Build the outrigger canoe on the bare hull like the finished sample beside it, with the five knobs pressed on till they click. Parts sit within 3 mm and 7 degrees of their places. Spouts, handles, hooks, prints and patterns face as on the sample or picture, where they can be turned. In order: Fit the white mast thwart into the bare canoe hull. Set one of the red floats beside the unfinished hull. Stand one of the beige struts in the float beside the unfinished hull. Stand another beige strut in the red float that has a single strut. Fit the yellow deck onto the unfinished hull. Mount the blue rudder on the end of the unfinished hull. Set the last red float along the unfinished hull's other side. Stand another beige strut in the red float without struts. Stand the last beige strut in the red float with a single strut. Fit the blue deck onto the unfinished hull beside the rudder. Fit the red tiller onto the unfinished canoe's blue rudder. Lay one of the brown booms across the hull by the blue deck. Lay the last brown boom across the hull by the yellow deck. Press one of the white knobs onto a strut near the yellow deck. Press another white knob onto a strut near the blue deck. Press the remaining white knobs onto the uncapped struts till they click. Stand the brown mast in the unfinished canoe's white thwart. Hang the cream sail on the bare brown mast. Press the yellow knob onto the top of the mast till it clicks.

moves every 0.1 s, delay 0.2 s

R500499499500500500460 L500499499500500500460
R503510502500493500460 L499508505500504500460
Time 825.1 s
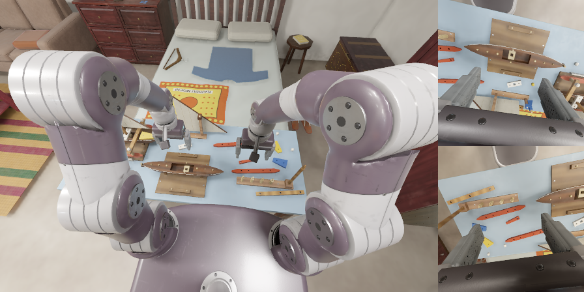C557 R530642335500600499400500508094e543535289 L459643347500600500400500509094e457536298 E505557

R508527508500482500460 L497523515500511500463
R512540513500475500481 L496535524500516500500
R514547516500473500500 L495541529500517500500
R515549516501472500500 L494543531501517500500
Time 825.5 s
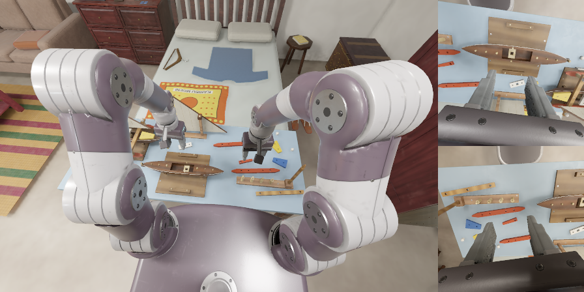C557 R533652338500600499401500485042e542540299 L458652354500600500403500523048e456542309 E505557

R515549515501472500500 L494543529501517500500
R515549514501473500500 L494542528501517501500
R515549514501473500500 L494542528501517501500
R515549515501472500500 L495542529501517500500
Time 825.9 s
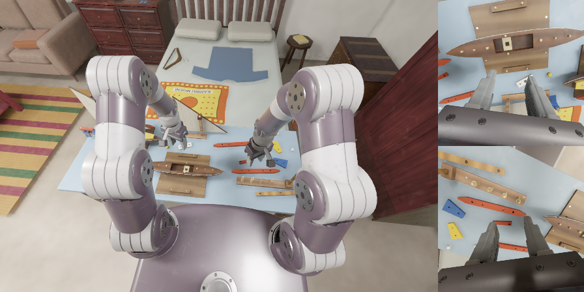C557 R539675345500600498416499446042e543554317 L455672367500600499412500547048e455557327 E505557

R515549515501472500500 L495543530501517500500
R515549515501473500500 L494542530502517500500
R515550515501473500500 L494542530502517500500
R513547513501473500500 L494542529501517500500
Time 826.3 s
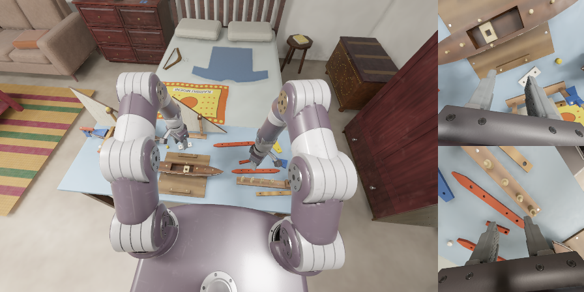C557 R545694351500600498441498419042e546568328 L453689378500600499425501566048e454571338 E505557

R511543511502472500500 L494543529501517500500
R509535508502472500500 L495540528502517500500
R505526504501473500500 L495536526502517500500
R503516501501480500500 L496529521501517500500
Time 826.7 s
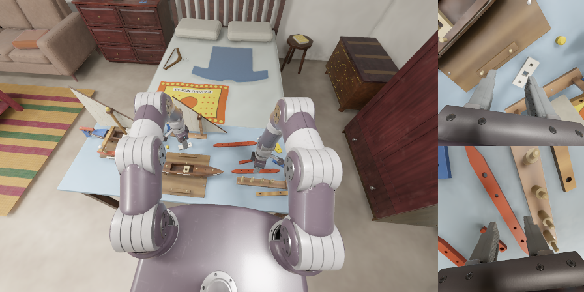C557 R550716357500600498485498401042e550592337 L450710392500600499447501585048e452598348 E505557

R501506500 L497521515501517500500
L498511508502512500500
L499504503502506500500
R500499499500500500500
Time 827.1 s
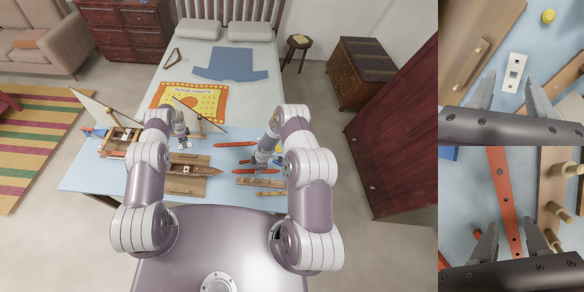C557 R551720358500600499502499400042e551596338 L449720399500600499466501594048e451612349 E505557

hold
hold
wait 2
R501498498 L501497498
hold
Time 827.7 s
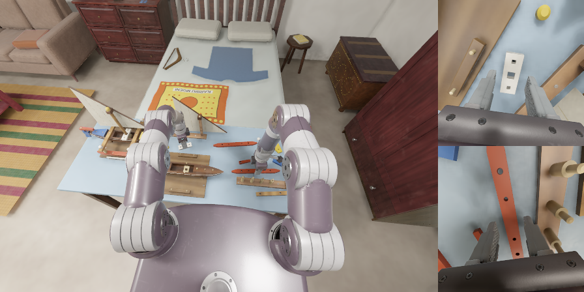C557 R551720358500600499502499400042e551596338 L449720400500600500469500595048e451614349 E505557

hold
hold
L500507500500499500500
L500514501
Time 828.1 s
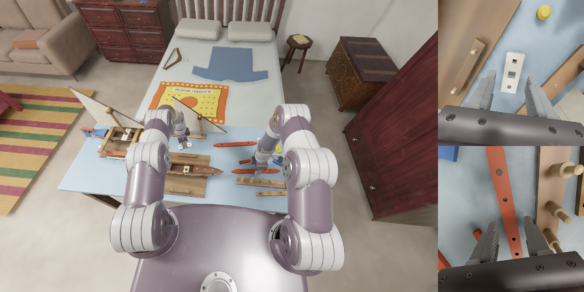C557 R551720358500600499502499400042e551596338 L449720400500600500469500595048e451613350 E505557

L501515500
L501512499
L500508499
L500504499
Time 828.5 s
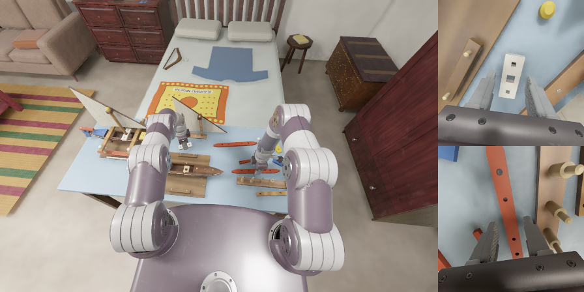C557 R551720358500600499502499400042e551596338 L449725400500600500468500595048e451619349 E505557

hold
hold
hold
L500499499500500500460
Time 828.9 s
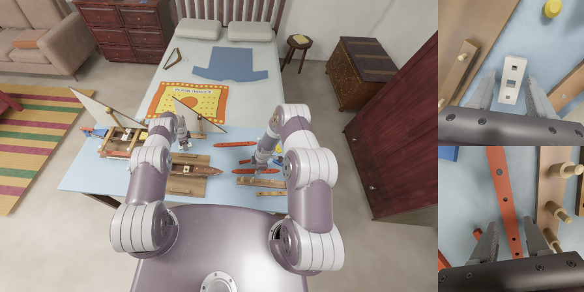C557 R551720358500600499502499400042e551596338 L449728400500600500468500595048e451622349 E505557

L500499499500500500460
L500499499500500500470
hold
hold
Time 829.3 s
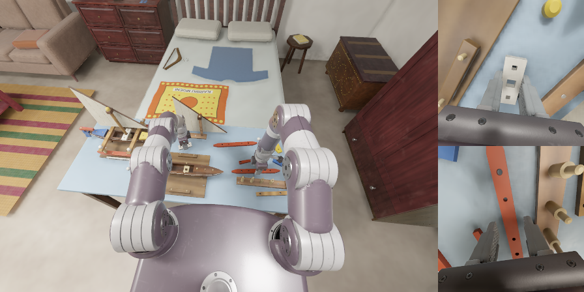C557 R551720358500600499502499400042e551596338 L449728400500600500468500595029e451623349 E505557

hold
L500488498500494500500
L501475497500488500500
L502465491500483500500
L503460483499479500500
L505461472499477500500
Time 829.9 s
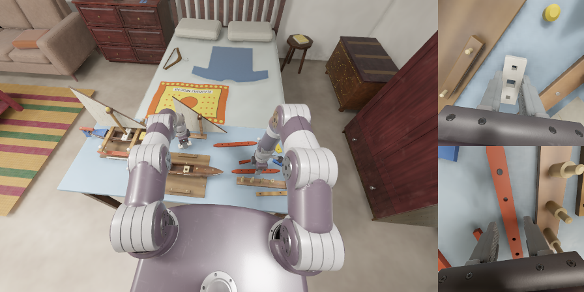C557 R551720357500600499502499400042e551596338 L449723400500600501460500592029e451616349 E505557

L507467463499477500500
L508475456499477500500
L509482452499477500500
L510488450499477500500
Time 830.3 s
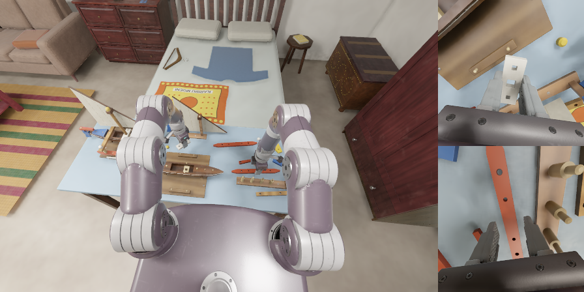C557 R551720358500600499502499400042e551596338 L451706387500600501429499570029e453589345 E505557

L509491450499477499500
L508495454499478499500
L507499460499478500500
L505505471499477500500
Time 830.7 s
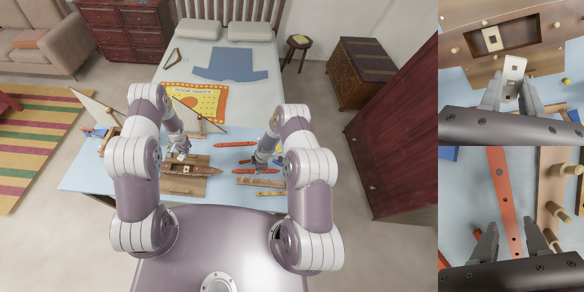C557 R551720358500600499502499400042e551596339 L455701366500600501409500541029e455578339 E505557

L504508482499479500500
L502505491499487500500
L500501497
hold
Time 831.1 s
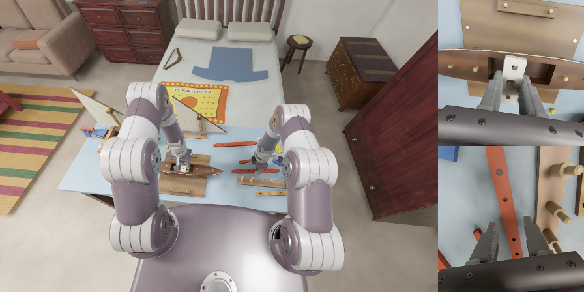C557 R551720358500600499502499400042e551596339 L457703356500600500401500511029e456578338 E505557

hold
R499507499 L501503499
R499514500501500500500 L501506499
R499515500 L501506499
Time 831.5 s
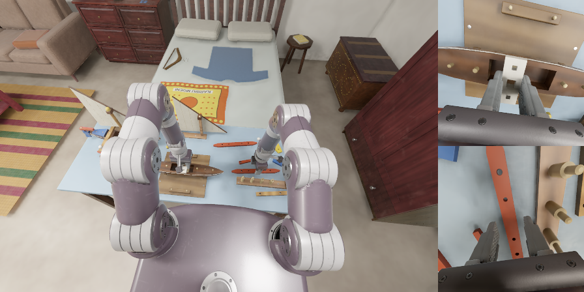C557 R551720358500600499502499400042e551597339 L457704356500600500400500509029e456579339 E505557

R500513500 L500506499
R500508499 L500507499
R500503498 L500508499
R500501499 L500505499501500500500
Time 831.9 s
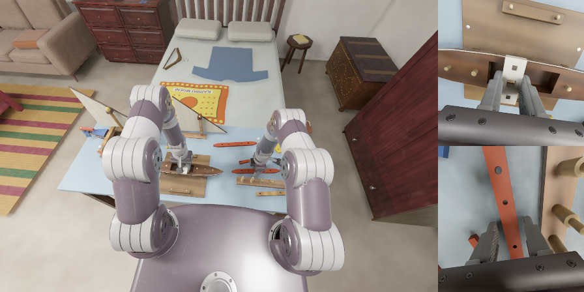C557 R550727358500600499502499400042e550603339 L457707355500600500400500510029e456582339 E505557

hold
hold
R500499499500500500460
R500499499500500500460
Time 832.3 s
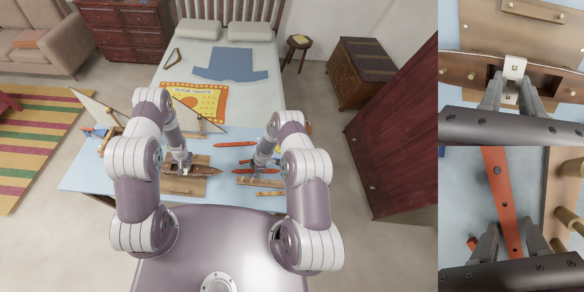C557 R550728358500600499502499400042e550603340 L457709355500600500400500510029e456583340 E505557

R500499499500500500460
hold
hold
hold
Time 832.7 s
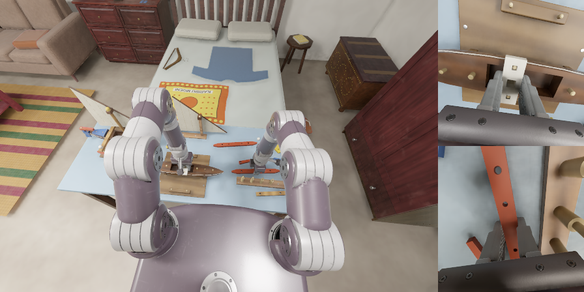C557 R550728358500600499502499400023e550603340 L457709355500600500400500510029e456583340 E505557

L500499499500500500513
hold
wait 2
R500493499 L499492499
R500482499 L498478499
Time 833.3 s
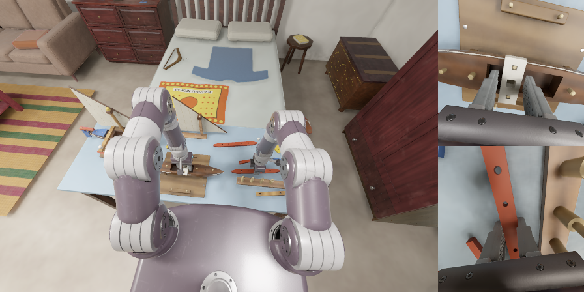C557 R550728358500600499502499400023e550603340 L457709355500600500400500510042e456583340 E505557

R499470499 L491467497
R497460497500501500500 L478462494
R490455493 L466464492500500500492
R481457489499501500500 L458469491
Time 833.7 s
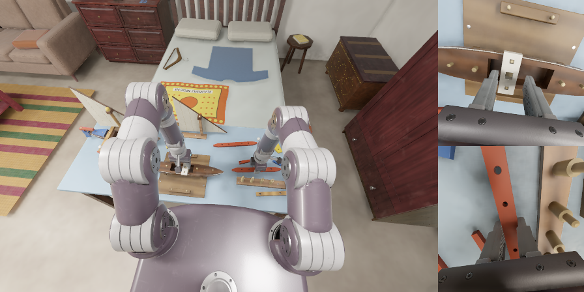C557 R550718358500600500502500400023e550591337 L454699355500600500400500510042e452572334 E505557

R471466484499502500500 L453474491
R462479479 L450478490
R457491476500501500500 L449479490
R456499474 L449479490
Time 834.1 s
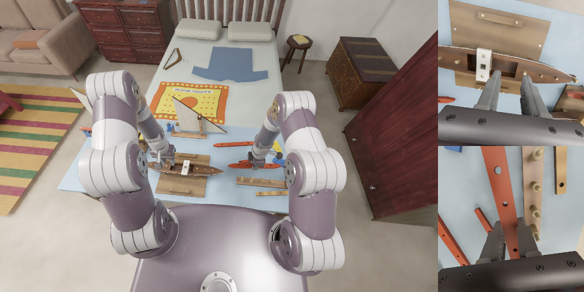C557 R540702353500600500499500400023e541577332 L436686352501600501400501510034e439562326 E505557

R456503474500501501500 L452481490
R455506474499501501500 L456482491
R454506477 L464485492
R453506480500501500500 L473488494
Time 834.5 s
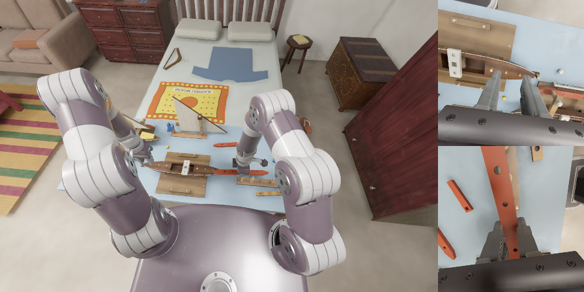C557 R524701343501600500498500400023e529576328 L417678348501600501400501510034e430558320 E505557

R452505483500502500500 L484492496
R451505485 L494496498
R450506487500501501500 L499499499
R449506490
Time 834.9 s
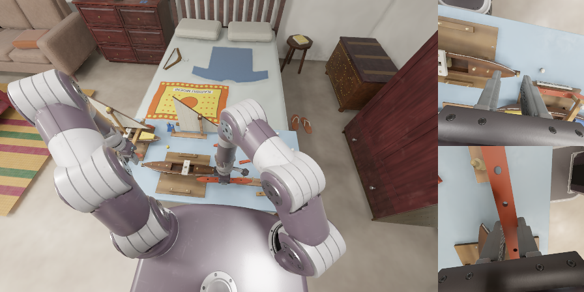C557 R501704334502600500496500400023e509580319 L404673346500600501400500510034e425556315 E505557

R449506493500501501500
R449506495
R449506496500501502500
R449506497500502502500
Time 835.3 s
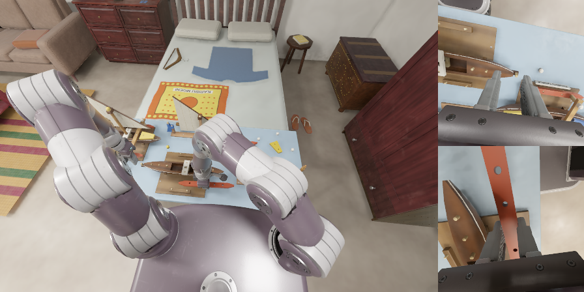C557 R479707330502600500495500400023e496586312 L404673346500600500400500510034e425556315 E505557

R453508497
R458510497500501501500
R468512497500501501500
R479513498500501501500
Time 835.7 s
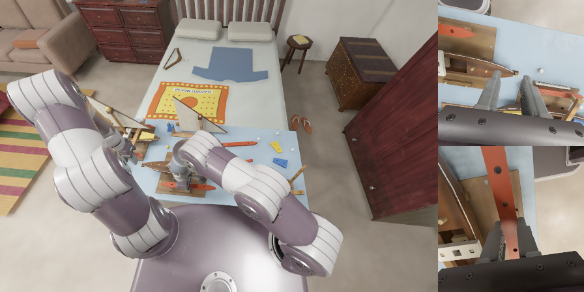C557 R458711329501600499493500400023e487596308 L404673346500600500400500510034e425556315 E505557

R489510498
R496504498
hold
hold
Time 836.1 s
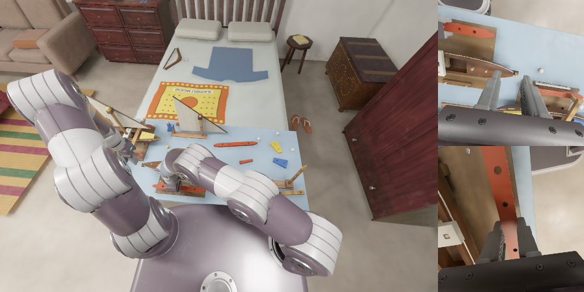C557 R450716329501600499492499400023e485603306 L404673346500600500400500510034e425556315 E505557

R501503500500501500500
R501507500
R501507500
R501505500
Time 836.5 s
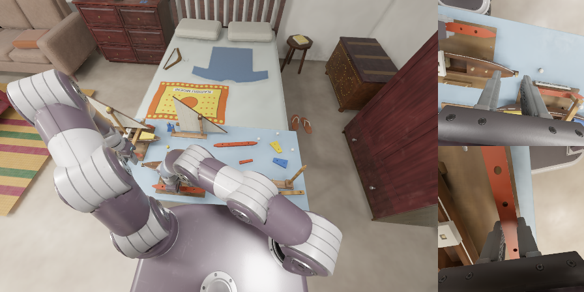C557 R450717329501600499491499400023e485605307 L404673346500600500400500510034e425556316 E505557

R501507499
R501509499
R501505499
hold
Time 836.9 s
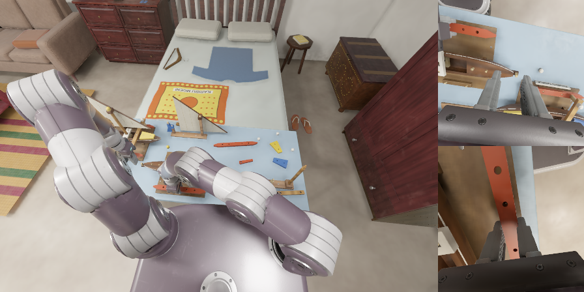C557 R450720329501600499491499400023e485607307 L404673346500600500400500510034e425556316 E505557

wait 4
R501500499
hold
hold
R502500499500500500513
hold
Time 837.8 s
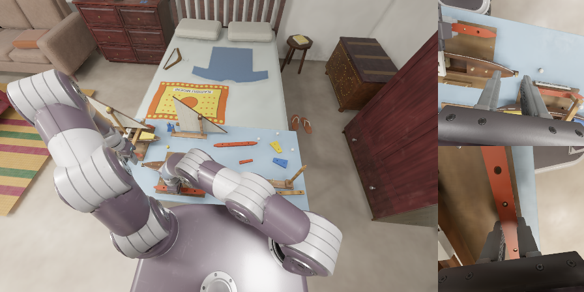C557 R450721329501600499491499400023e485608307 L404673346500600500400500510034e425556316 E505557

hold
R500499499
R501492499
R502480499
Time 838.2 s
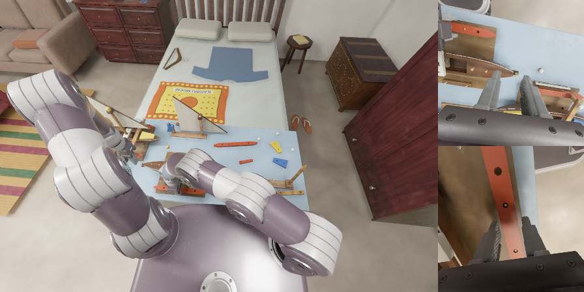C557 R450722329501600499491499400036e485609307 L404673346500600500400500510034e425556315 E505557

R510471500
R523469502
R534473504500500500497
R543482505
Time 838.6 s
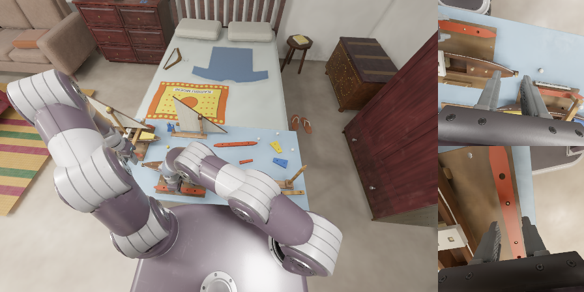C557 R455711330500600500491500400036e488596308 L404673346500600500400500510034e425556316 E505557

R549490506500500499500
R551494506
R551496506
R550498506
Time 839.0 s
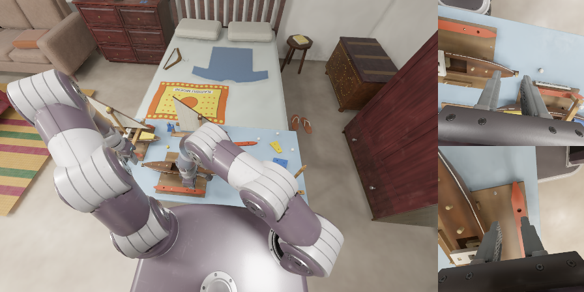C557 R472706332500600500490500400033e494587311 L404673346500600500400500510034e425556316 E505557

R551498506e524490518 Le499500499
R551498506
R550498506
R551498506
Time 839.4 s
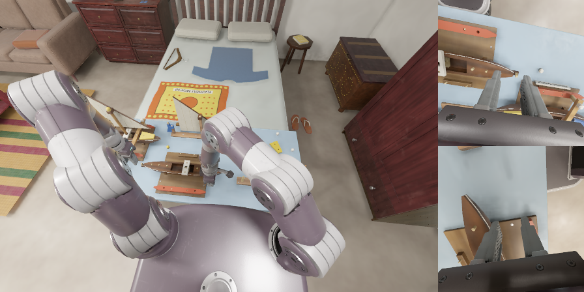C557 R496705336500600499491499400033e508581320 L404674346500600500400500510034e425557315 E505557

R551498506
R551498506
R551498506
R550499506
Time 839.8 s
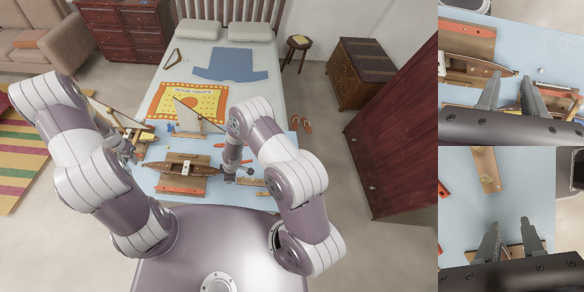C557 R518705339500600499491499400033e523579327 L404674346500600500400500510034e425557315 E505557

R547501506
R542503506
R533506505
R522509504
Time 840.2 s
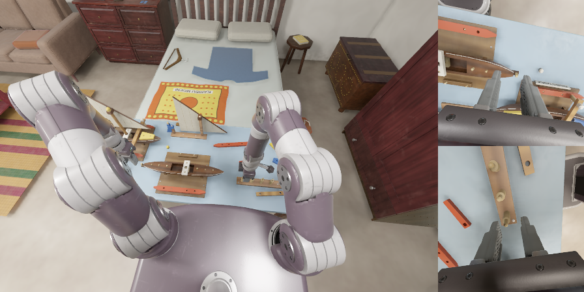C557 R537705341500600499490499400033e539579332 L404674346500600500400500510034e424557315 E505557

R512508503
hold
hold
hold
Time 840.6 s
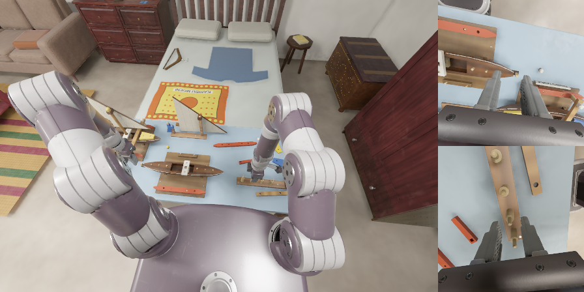C557 R543709342500600499491499400033e544582334 L404674346500600500400500510034e424557315 E505557

hold
hold
R501508500
R501516500
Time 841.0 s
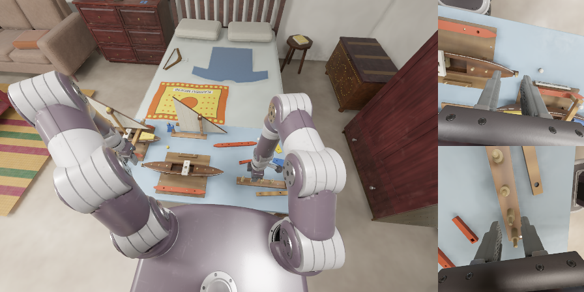C557 R543708342500600499491499400033e544582333 L404674346500600500400500510034e425557315 E505557

R501521500
R501523499e500523509 Le500500499
R501520498e500520508
R501513499e499514504
